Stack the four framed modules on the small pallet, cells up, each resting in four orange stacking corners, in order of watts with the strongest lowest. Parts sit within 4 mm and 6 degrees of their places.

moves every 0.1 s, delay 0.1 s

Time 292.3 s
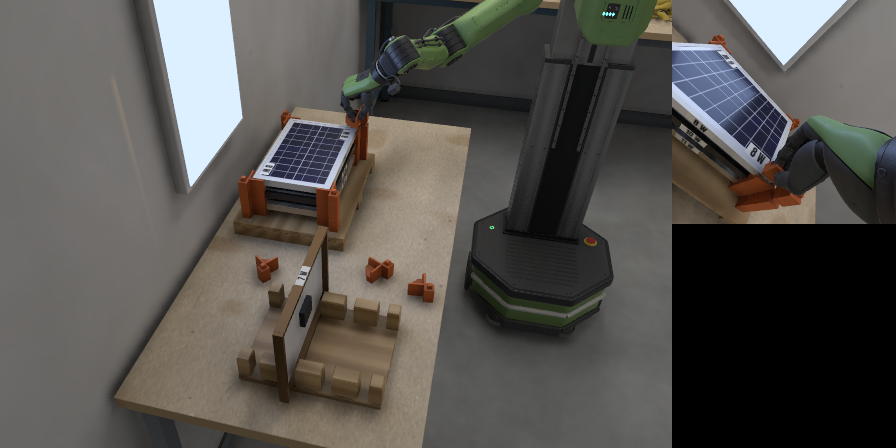C540 R518694599502597523403496524002t515536624i523553625m507553625r489543556e579666643

R501506500
R501506500500500501500
R501504500
R501501500500500500500
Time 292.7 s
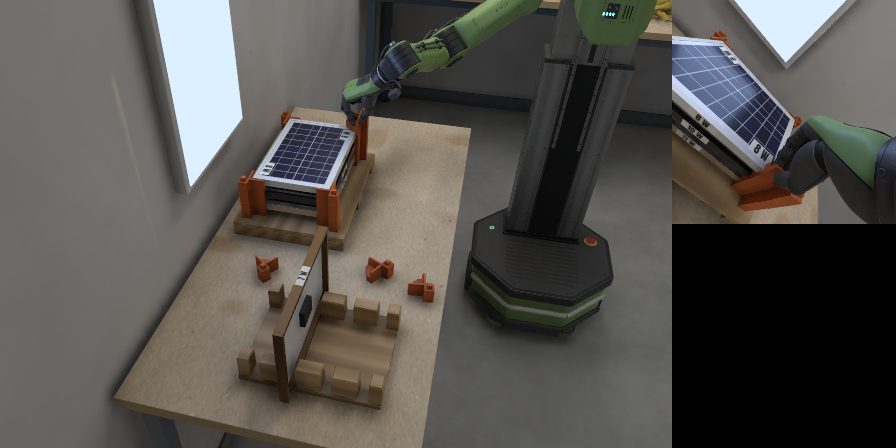C540 R518696599501597523403495524002t515536624i523553625m507553624r489543556e579667644

Rt503515495m499491496
R500501500t503517494i499493497m499490495
Rt503519493i498492497m498489494
Rt501510497i499496498m499495497
Rt499500500i499500500m501500500
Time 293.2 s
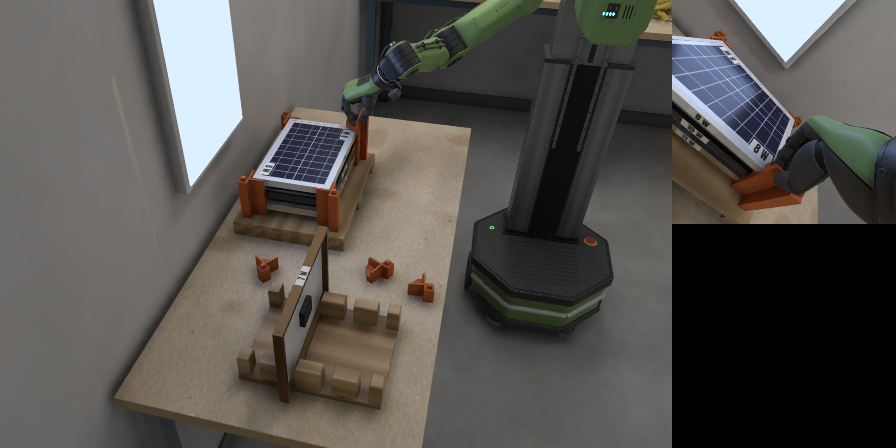C540 R518696599501597523403495524002t515536624i524553625m507553625r489543556e579667644

R500500500t500498500i500502500m501502500
R500499500t500497500i500503500m500503500
R500496500t500497500i500504500m500504500
R500490500t500493500i500510500m500509500r500499502
